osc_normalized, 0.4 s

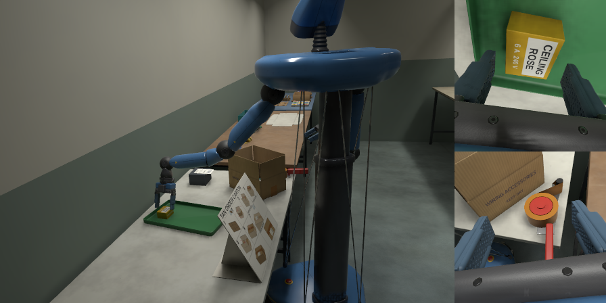R 410 -137 260, 18 87 -45, 98 -19 2, 94. L 196 784 59, -28 19 -94, -58 -82 1, 80. Base. Camera -1455 800 850, 93 -21 -30, -24 -97 -7

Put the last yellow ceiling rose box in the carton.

[0.001, -0.003, 0.000, 0.000, 0.000, 0.000, -1.00, -0.006, 0.003, -0.134, 0.004, -0.010, 0.015, -0.70, 0.000, 0.000, 0.000]
